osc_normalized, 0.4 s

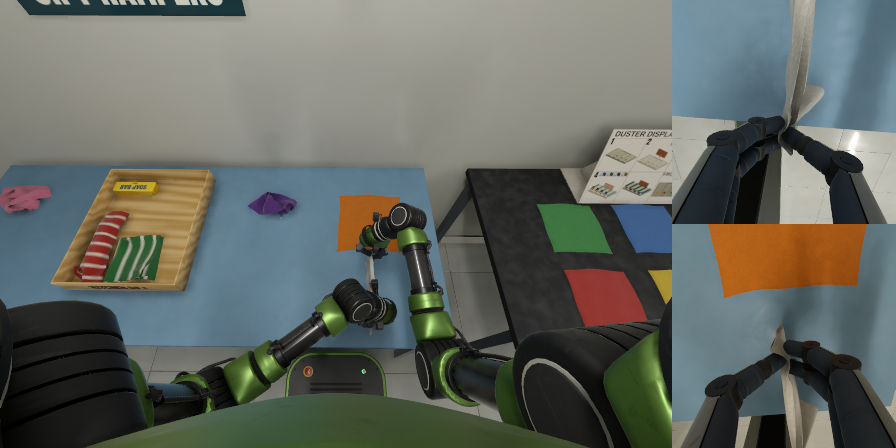R 471 -115 141, 0 0 -100, -2 -100 0, 0, tips 0 -6 143, 12 8 145, -12 8 145. L 258 -110 141, 0 0 -100, -2 -100 0, 0, tips 0 6 143, 12 -8 145, -12 -8 145. Base. Head 0 60. Camera 99 -1 989, 49 0 -87, 0 -100 0

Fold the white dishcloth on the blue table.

[-0.001, 0.085, -0.117, 0.000, 0.000, 0.000, 1.00, 0.000, 0.000, 0.000, 0.000, 0.000, 0.000, 0.000, 0.000, 0.000, 0.003, 0.084, -0.122, 0.000, 0.000, 0.000, 1.00, 0.000, 0.000, 0.000, 0.000, 0.000, 0.000, 0.000, 0.000, 0.000, 0.000, 0.000, 0.000, 0.000, 0.000]
